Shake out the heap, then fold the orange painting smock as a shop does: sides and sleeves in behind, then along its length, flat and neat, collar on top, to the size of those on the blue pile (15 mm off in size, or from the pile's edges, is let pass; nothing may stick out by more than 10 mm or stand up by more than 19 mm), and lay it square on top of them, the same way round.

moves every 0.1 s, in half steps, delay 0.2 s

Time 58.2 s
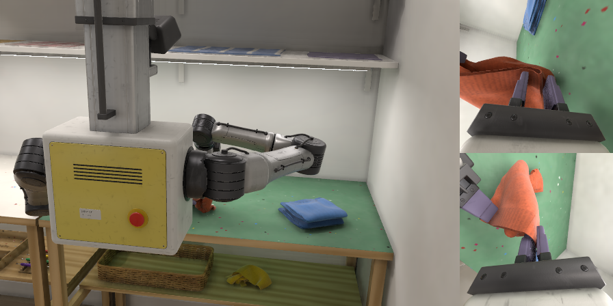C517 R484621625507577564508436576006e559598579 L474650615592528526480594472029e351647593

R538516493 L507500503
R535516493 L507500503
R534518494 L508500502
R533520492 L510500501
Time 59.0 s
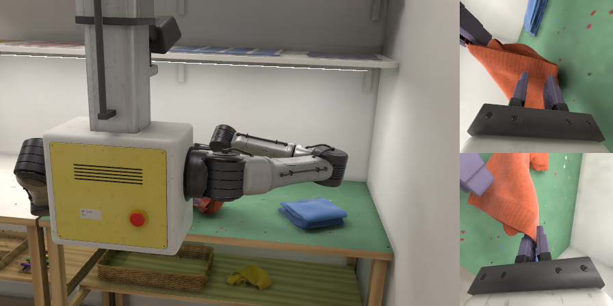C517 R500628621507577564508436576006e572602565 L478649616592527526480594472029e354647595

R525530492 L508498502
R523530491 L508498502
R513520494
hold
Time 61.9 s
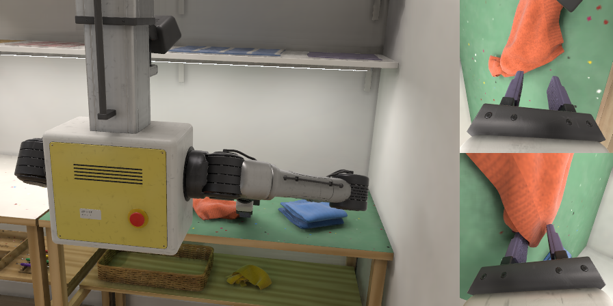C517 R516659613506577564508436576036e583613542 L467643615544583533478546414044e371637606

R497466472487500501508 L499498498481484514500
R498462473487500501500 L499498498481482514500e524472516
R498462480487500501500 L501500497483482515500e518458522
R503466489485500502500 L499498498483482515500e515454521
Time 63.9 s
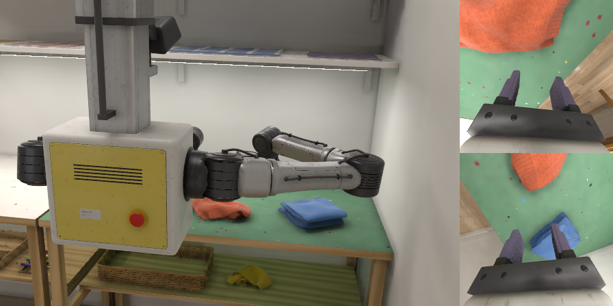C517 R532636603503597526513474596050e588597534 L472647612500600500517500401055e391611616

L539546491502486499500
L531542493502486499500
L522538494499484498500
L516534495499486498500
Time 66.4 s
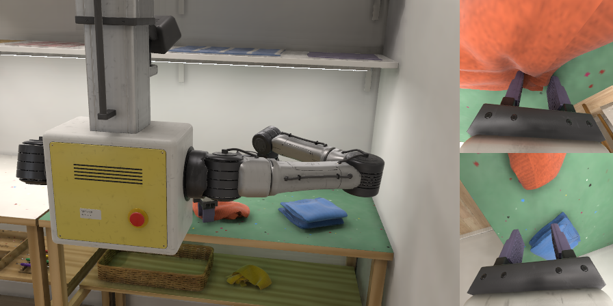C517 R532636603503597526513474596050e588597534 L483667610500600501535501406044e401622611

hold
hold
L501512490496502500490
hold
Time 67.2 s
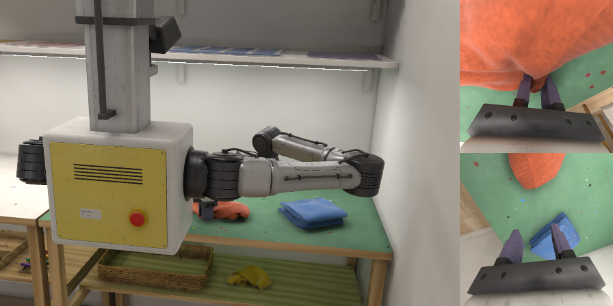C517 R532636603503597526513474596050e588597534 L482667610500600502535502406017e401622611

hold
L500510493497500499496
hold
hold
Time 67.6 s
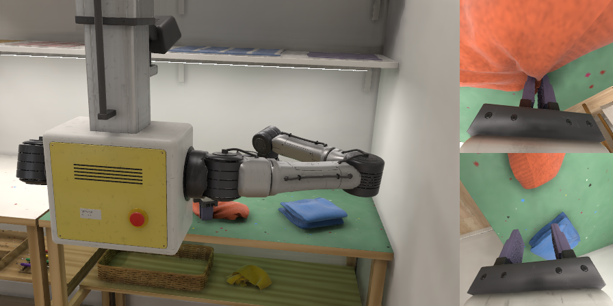C517 R532636603503597526513474596050e588597534 L483667610500600501534501406009e401622611

L500510493497502502500
hold
L500510493498500501490
hold
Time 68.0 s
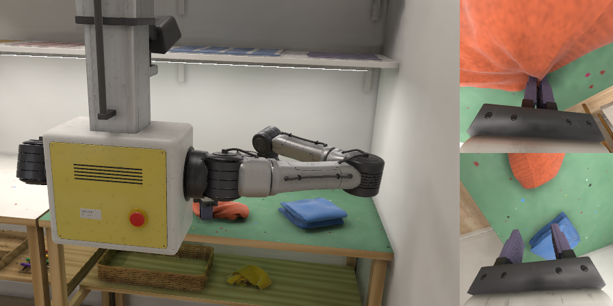C517 R532636603503597526513474596050e588597534 L483667610500600501534501406006e401622611

hold
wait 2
L500494493
L500478493
L501466497
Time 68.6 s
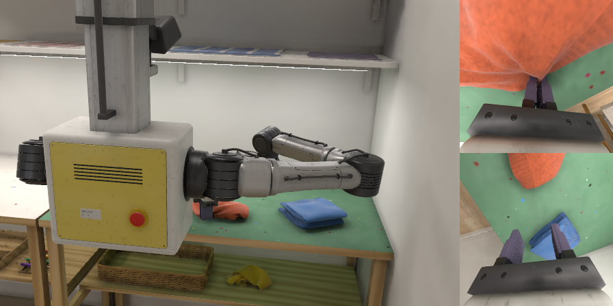C517 R532636603503597526513474596050e588597534 L483667610500600501535501406005e401622611

L501458502
L499454505510506501500
L496452505521510504500
L493450504526512505500e503448512
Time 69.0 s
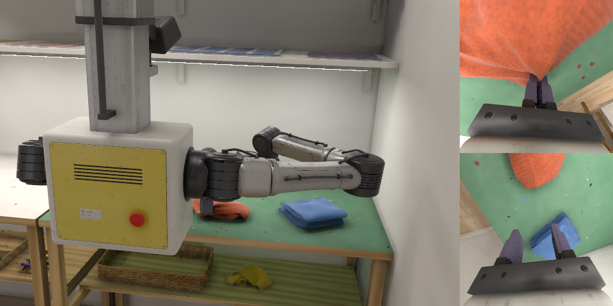C517 R532636603503597526513474596050e588597534 L483659610500600503533503406005e401617612

L491448505527512507500
L488446507527512507500
L488444507526510505500
L485442507526510505500e498428508
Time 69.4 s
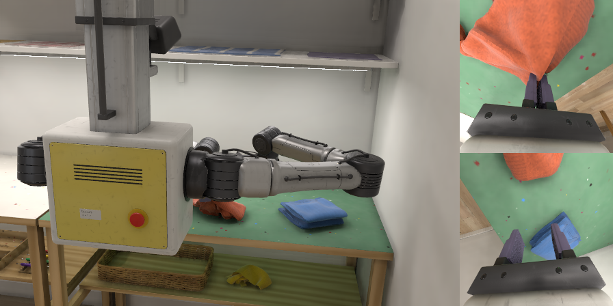C517 R532636603503597526513474596050e588597534 L481648611497597523524523406005e402607615

L483440506527512507500e495416508
L479438508527512507500e493414504
L476438507526512505500e490408499
L475432506526512505500e488410496
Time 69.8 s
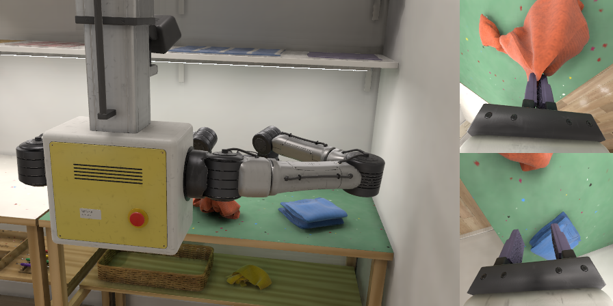C517 R532636603503597526513474596050e588597534 L478637612496592539516539410004e401595616

L473432505526512505500e485412490
L473426505526512505500e482404485
L474432507525510506500e482420485
L483456503516506504500e488456491
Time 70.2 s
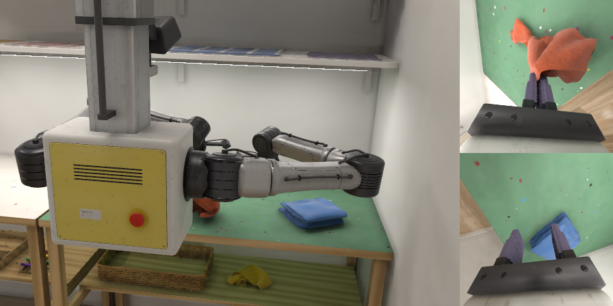C517 R532636603503597526513474596050e588597534 L472620613498581559506559419004e397571614

hold
L500500500
R500500500
hold
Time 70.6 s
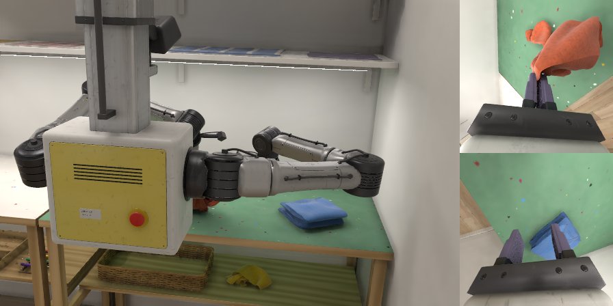C517 R532636603503597526513474596050e588597534 L469615614498577564503564423004e395566613

hold
hold
hold
hold
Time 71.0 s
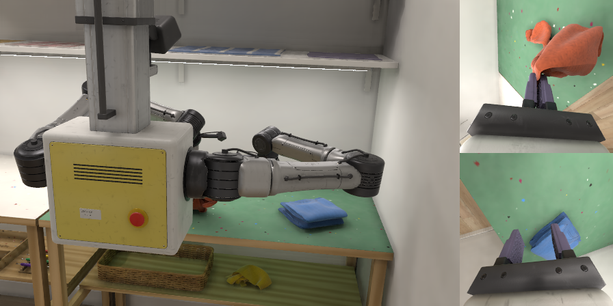C517 R532636603503597526513474596050e588597534 L469615614498577564503564423004e395566613

hold
hold
hold
hold
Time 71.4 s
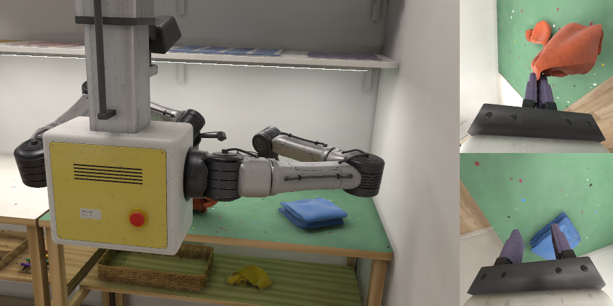C517 R532636603503597526513474596050e588597534 L469615614498577564503564423004e395566613

hold
hold
hold
hold
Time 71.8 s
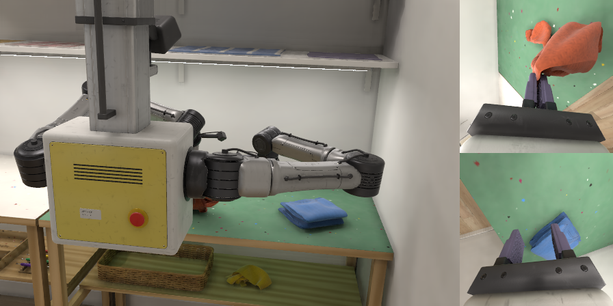C517 R532636603503597526513474596050e588597534 L469615614498577564503564423004e395566613

hold
hold
hold
hold
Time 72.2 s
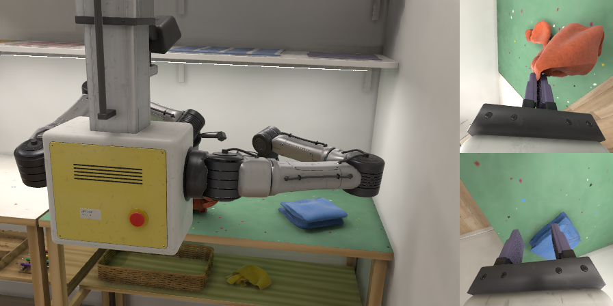C517 R532636603503597526513474596050e588597534 L469615614498577564503564423004e395566613

hold
hold
hold
hold
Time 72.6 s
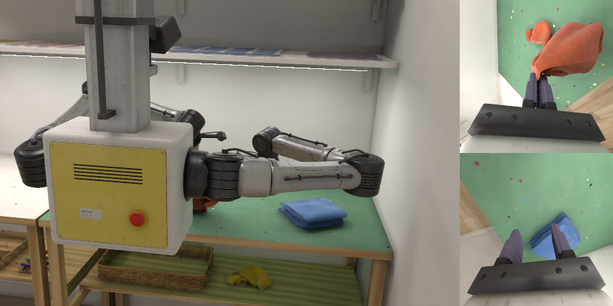C517 R532636603503597526513474596050e588597534 L469615614498577564503564423004e395566613

hold
hold
hold
hold
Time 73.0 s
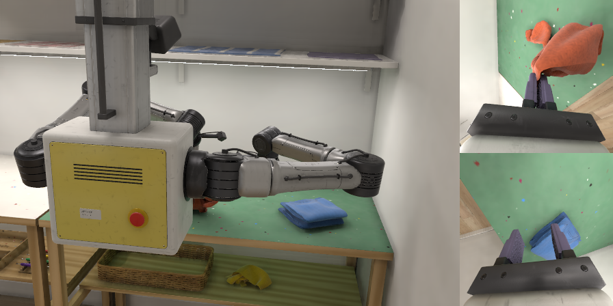C517 R532636603503597526513474596050e588597534 L469615614498577564503564423004e395566613

hold
R493502504503508510500 L500496507496490493500
R485504509509516518500 L499494514493480488500
R481506511511518522500 L500494519491476485500
R480506510509518523503 L500494519491476485500
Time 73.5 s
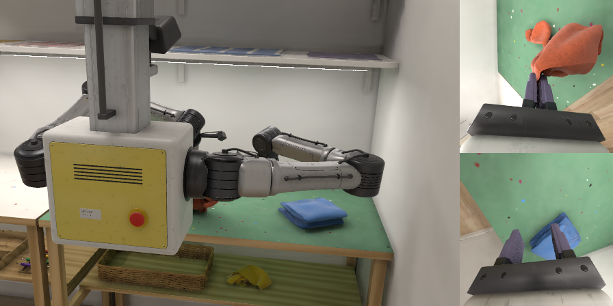C517 R531636603502596526516474595050e588597534 L469615614497577563506563423004e395566613

R480504510509518523500 L500494519488476484500
R477502509509518523500 L499492517488476484500
R477502509511516522500 L499492517490476483500
R477504509511516522504 L499494517491474485500
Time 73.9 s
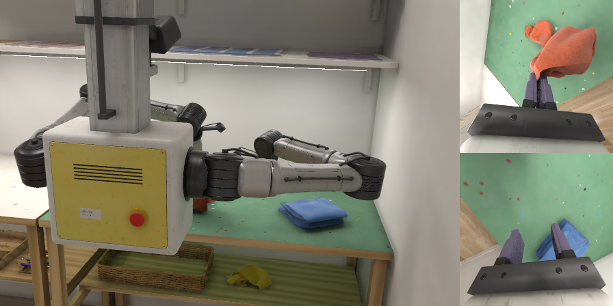C517 R527637606489593535535471589050e589599531 L469613619496584555529554421004e392570615

R479504508509518523500 L499494517491474485500
R478502506509518523500 L500494519490476483500
R476502507509518523500 L500492519490476483500
R476502507511518522500 L500494516489476486500
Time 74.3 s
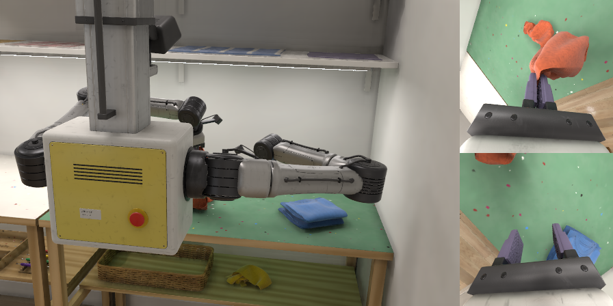C517 R522638607481589542549471583054e589600530 L469612622496587549546545424004e391572615

R475502506511518522500 L501494518489474486500
R475500506511516522503 L501494518488474484500
R473502505509516523500 L500492519490476483500e489506502
R473502505509518523500 L500492519490476483500e489506502
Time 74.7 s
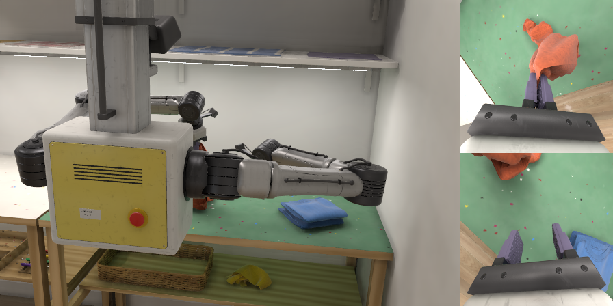C517 R517638609473581551563475573054e589602529 L469611626498591541564533430004e389574616

R473500505509518523500 L499492517490476483500e489506502
R473500505511518522504 L500494516489476486500
R473500505511518522500 L503492517489476486500
R472500503509516523500 L501492518488476484500
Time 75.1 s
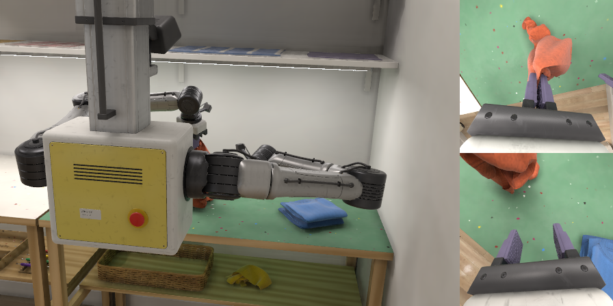C517 R511638610467572562577483561058e589605529 L469609630503595532580517443004e387576617

R472500503509516523500 L501492518490474483500
R470500504511518522500e495524510 L500494516491476485500
R470500504511518522500e490526515 L499496510495486491500
R472500503510516520500 L500498504
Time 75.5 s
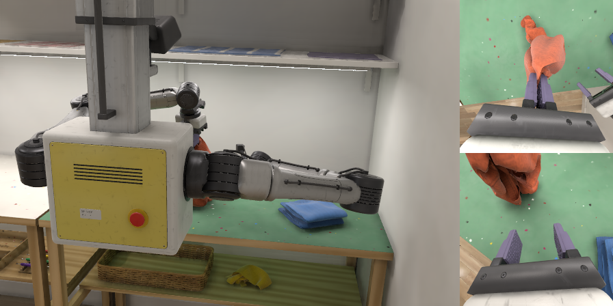C517 R506639611465563570585491551058e588609530 L470608633508596526589505455004e386578617

R482500501506510513500
R493498500501504506500
hold
L500500500499498498500
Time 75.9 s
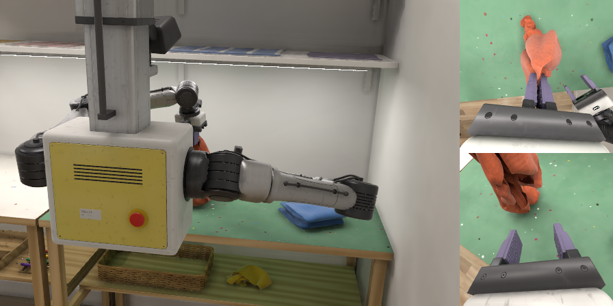C517 R500639611465553577591500541058e586614533 L470607634510597524592500461004e385579617

hold
hold
hold
hold
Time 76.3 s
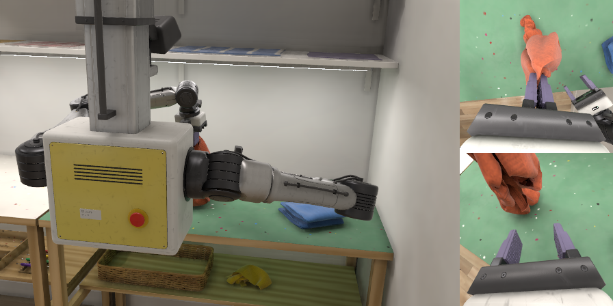C517 R500638611465553577591500541058e586614533 L470607634510597524592500461004e385579617

hold
hold
hold
hold
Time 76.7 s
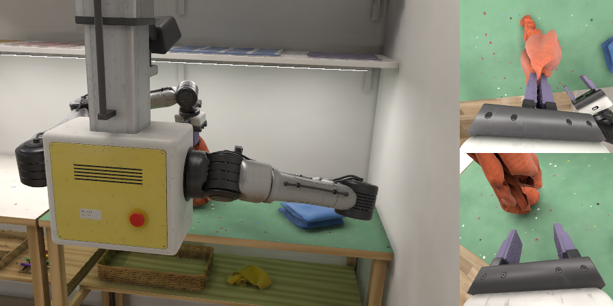C517 R500638611465553577591500541058e586614533 L470607634510597524592500461004e385579617

L500498500500500500500
hold
hold
hold
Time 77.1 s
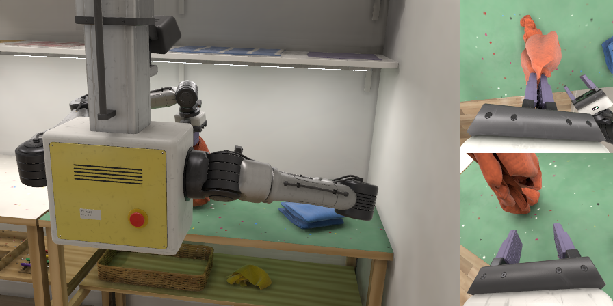C517 R500638611465553577591500541058e586614533 L470607634510597524592500461004e385579617

hold
hold
hold
R492496529505502501500
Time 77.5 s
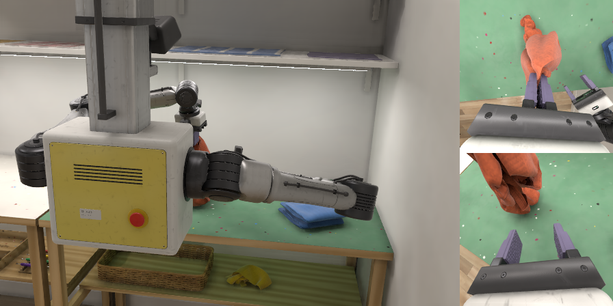C517 R500638611465553577591500541058e586614533 L470607634510597524592500461004e385579617

R481492558512502504500
R475492571513500506500
R477492566513500506500
R481494558513502506500
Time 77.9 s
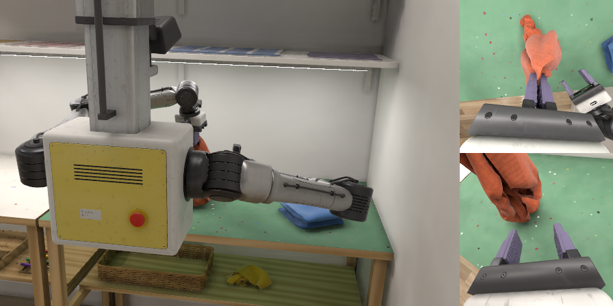C517 R497637621464547581591500540058e582618540 L470607634510597524592500461004e385579617

R482496555513502506500
R482496551515502505500
R481496546512502504500e478518530
R484500540507500503500 L500500500
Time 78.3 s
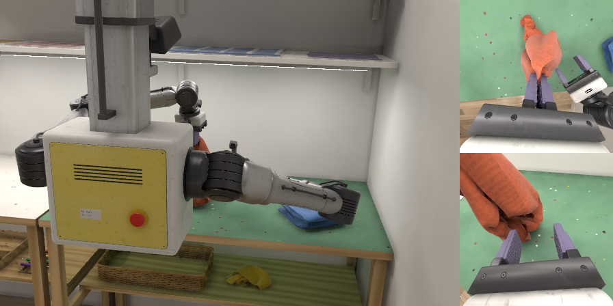C517 R493636633463538585592500539058e577625547 L470607634510597524592500461004e385579617

R486502539504500502500
R487508533
R486512532
R489516528
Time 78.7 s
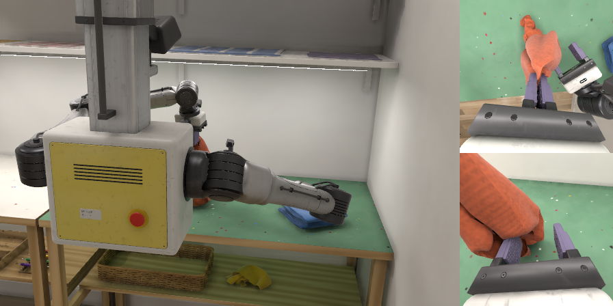C517 R490637641463534586592500539058e573627553 L470607634510597524592500461004e385579617

R488516523
R494510513
R498504504
hold
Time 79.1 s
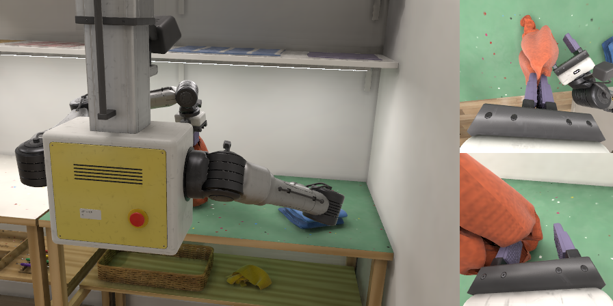C517 R488640646463534586592500539058e570629556 L470607634510597524592500461004e385579617

hold
hold
hold
hold
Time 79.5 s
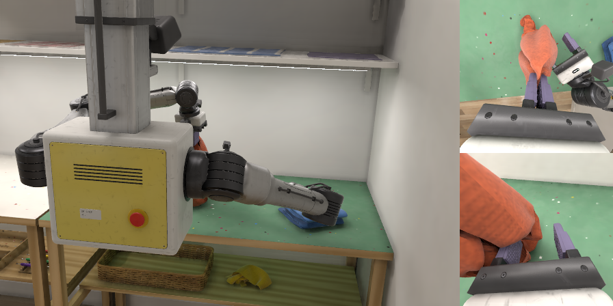C517 R488640646463534587592500539058e569629556 L470607634510597524592500461004e385579617

hold
hold
hold
hold
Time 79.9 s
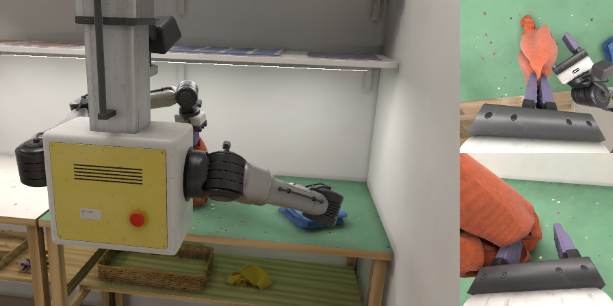C517 R488640646463534587592500539058e569629556 L470607634510597524592500461004e385579617

hold
hold
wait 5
R506496487504496491500
R512490474507494481504
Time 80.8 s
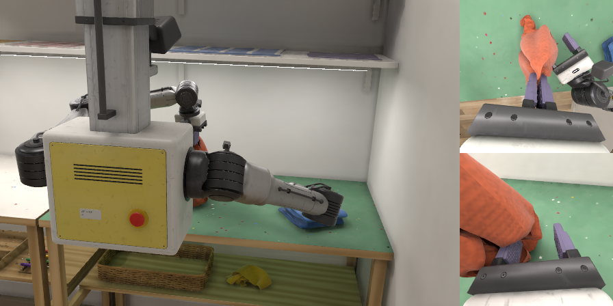C517 R488640646463534587592500539058e569629556 L470607634510597524592500461004e385579617

R513490471508492479500
R509494476508490479500
R505496485512490477500
R504500491511488472500
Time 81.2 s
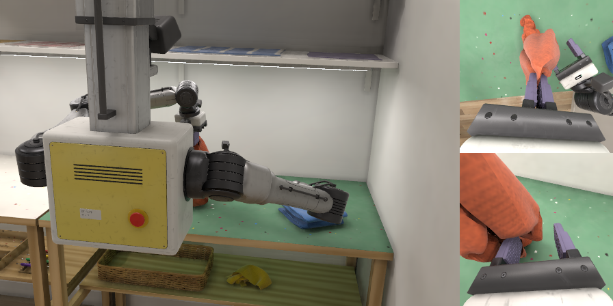C517 R490638641463534586589485544062e573625553 L470607634510597524592500461004e385579617

R505500492512488469500
R505500492514488468500
R503502493515488470500
R501502495513488471503
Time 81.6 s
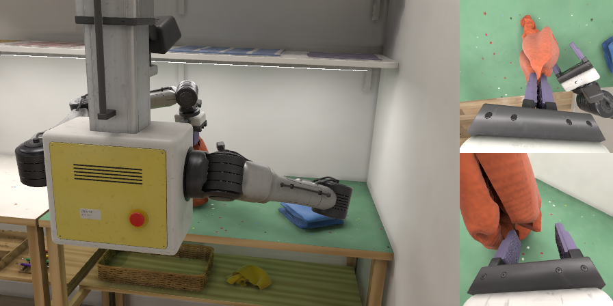C517 R491638639463534586581465548062e575623553 L470607634510597524592500461004e385579617

R501504495512488469500e507478503
R502502496512488469500
R501502497514488468500
R501504497515488470500
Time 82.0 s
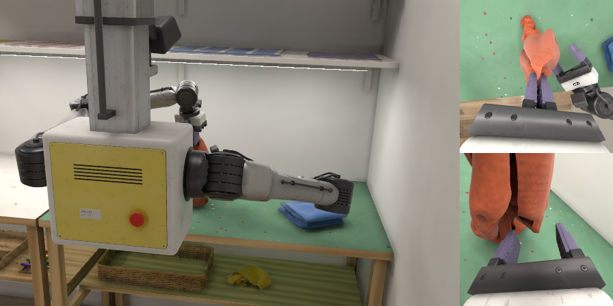C517 R491639638463534586566444550065e576619553 L470607634510597524592500461004e385579617

R499504498513488471500
R500504500511488472500
R499506505507492481500
R497506511
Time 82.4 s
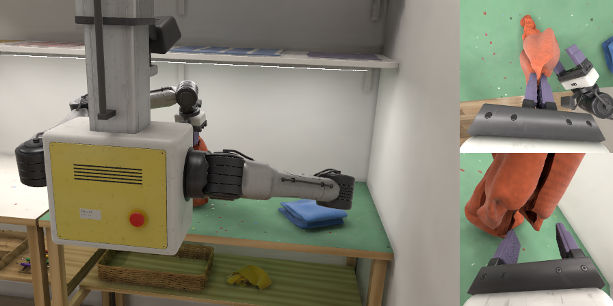C517 R491639637463534586545425549065e577616553 L470607634510597524592500461004e385579617

R491508520
R488510526
R486512534
R486512534
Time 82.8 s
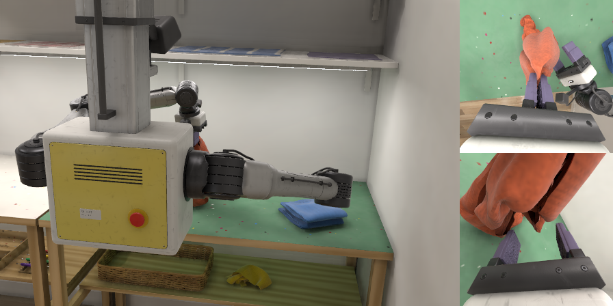C517 R490641640463534586542423548065e576616555 L470607634510597524592500461004e385579617

R489508521
R497502507
hold
hold
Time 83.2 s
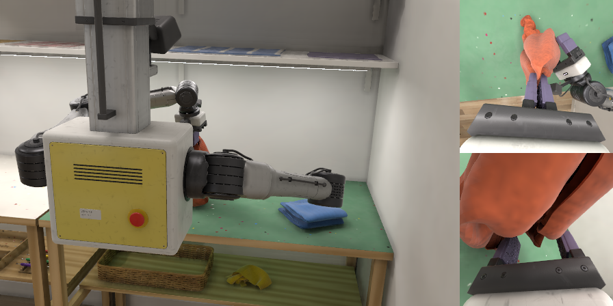C517 R487643646463534586542423548065e572618560 L470607634510597524592500461004e385579617

hold
hold
hold
hold
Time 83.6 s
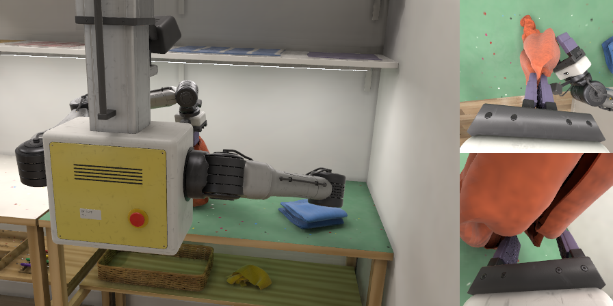C517 R488643646463534586542423548065e572618560 L470607634510597524592500461004e385579617

hold
hold
hold
hold
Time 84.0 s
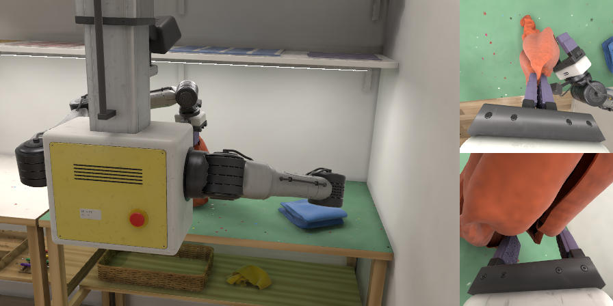C517 R488643646463534586542423548065e572618560 L470607634510597524592500461004e385579617

hold
hold
hold
hold
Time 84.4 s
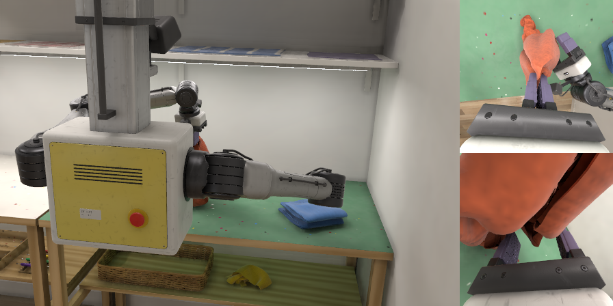C517 R488643646463534586542423548065e572618560 L470607634510597524592500461004e385579617

hold
hold
hold
hold
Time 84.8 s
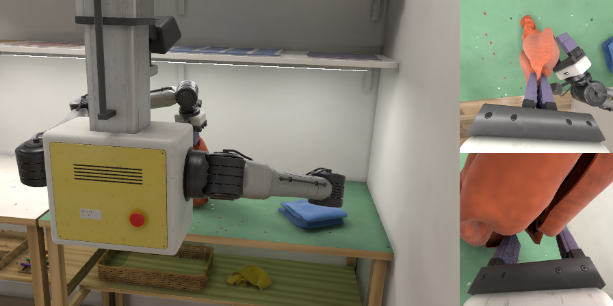C517 R488643646463534586542423548065e572618560 L470607634510597524592500461004e385579617

hold
hold
R501502506500500500490
R503504512500500500479
R504504514
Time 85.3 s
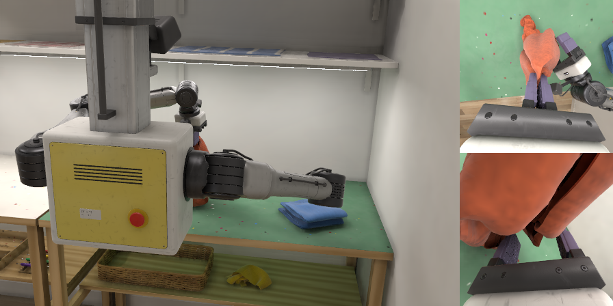C517 R488643646463534586542423548065e572618560 L470607634510597524592500461004e385579617

R503502510
R503502505
hold
hold
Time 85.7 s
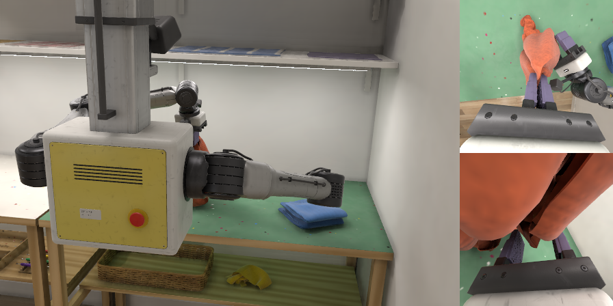C517 R489643648463534586542423548046e571618560 L470607634510597524592500461004e385579617

R497500499500500500487
hold
R500500500
hold
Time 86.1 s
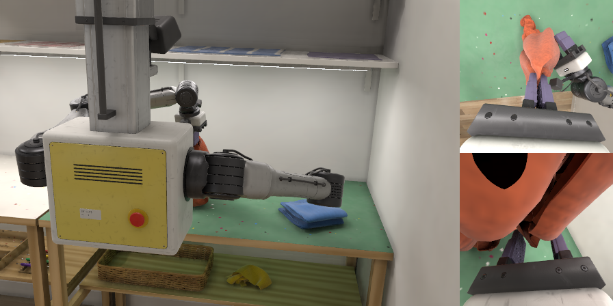C517 R488644648463534586542423548044e571618561 L470607634510597524592500461004e385579617

hold
hold
hold
hold
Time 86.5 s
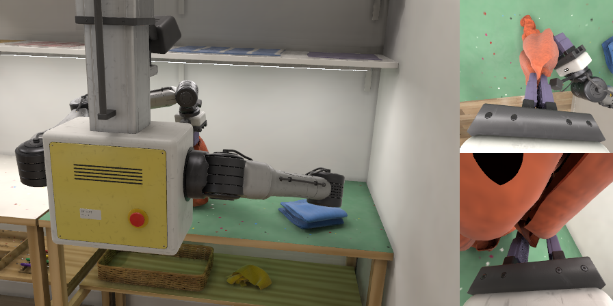C517 R489644648463534586542423548031e571618561 L470607634510597524592500461004e385579617

R500500500500500500490
R500500500500500500490
R500500500500500500495
hold
hold
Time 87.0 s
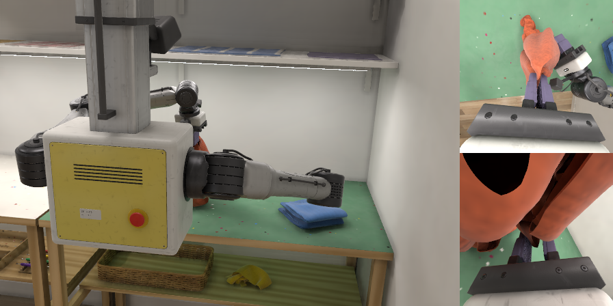C517 R489644648463534586542423548018e571618561 L470607634510597524592500461004e385579617

hold
R500500500500500500491
hold
R500500500500500500497
hold
